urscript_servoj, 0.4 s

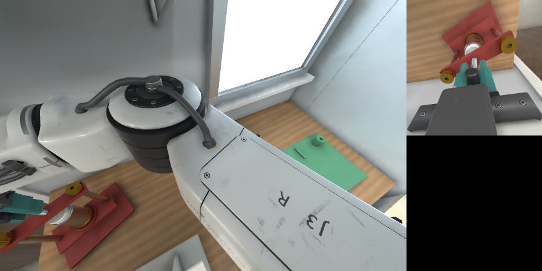R joints -31 87 -86 82 86 -93 -88, 592 566 252, 0 0 -100, -36 93 0, 21. Torso joints 525. Base. Head -6 54. Camera 514 188 586, 58 -6 -81, -10 -99 0
servoj([-0.5443, 1.5190, -1.5055, 1.4363, 1.5095, -1.6295, -1.5324])
rq_move(198)
set_torso([0.525])
set_base([0.000, 0.000, 0.0000])
set_head([-0.1009, 0.9489])

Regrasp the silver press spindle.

servoj([-0.5465, 1.5099, -1.4916, 1.4298, 1.4999, -1.6422, -0.6166])
rq_move(254)
set_torso([0.524])
